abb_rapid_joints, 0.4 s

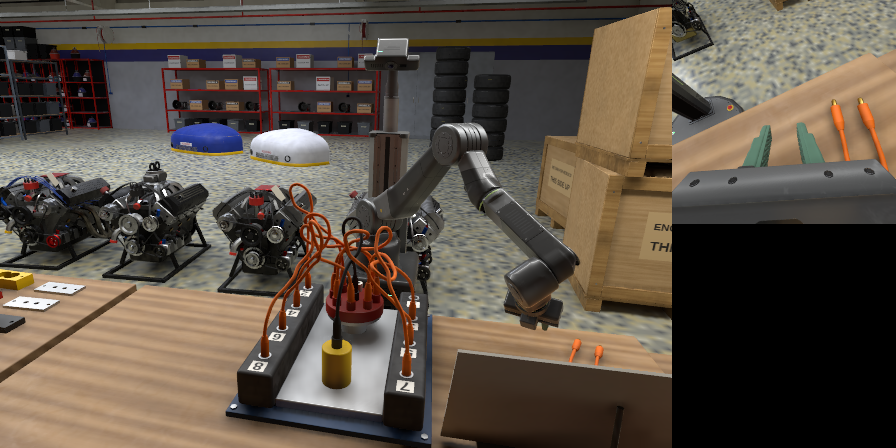R joints -40 59 56 38 90 54, 431 423 57, -66 26 -71, 38 92 -1, 32. Torso joints 408. Base. Camera 1448 170 577, -93 -21 -29, -22 98 1
MoveAbsJ [-39.8,59.0,56.4,38.4,89.9,53.6], vmax, fine, tool0;
g_MoveTo 32.2;
Set_torso [408.3];
Set_base [0.0,0.0,0.0];

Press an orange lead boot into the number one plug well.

MoveAbsJ [-40.7,60.4,53.5,38.8,90.6,55.2], vmax, fine, tool0;
